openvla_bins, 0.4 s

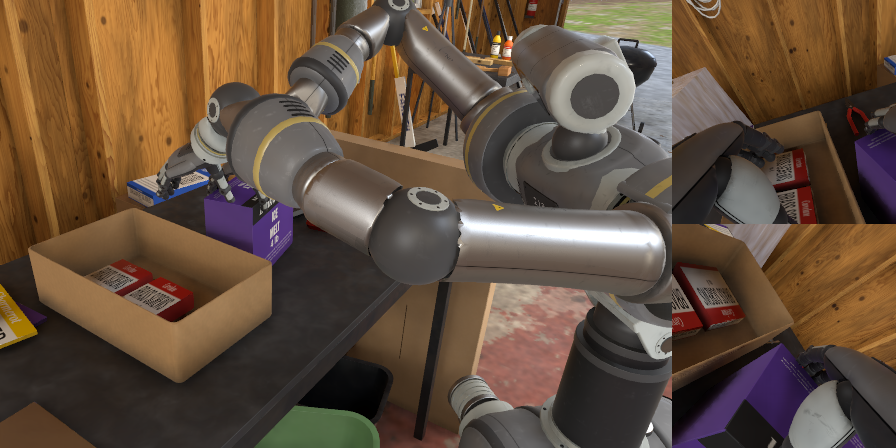R -182 -41 995, -4 83 56, -95 -20 22, 81, tips 12 -9 102, 17 98 97, 2 97 101, -11 97 98, -23 93 82. L -215 -52 837, 2 69 72, 96 19 -21, 81, tips 13 10 103, 18 -89 104, 3 -90 105, -11 -90 102, -24 -88 86. Camera 1366, 6 -90 -44

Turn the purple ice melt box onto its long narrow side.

128 129 128 128 128 128 249 127 127 128 129 128 128 129 127 128 128 128 128 128 128 128 126 129 129 130 129 128 255 128 128 128 128 128 128 128 128 128 128 128 128 128 128 128
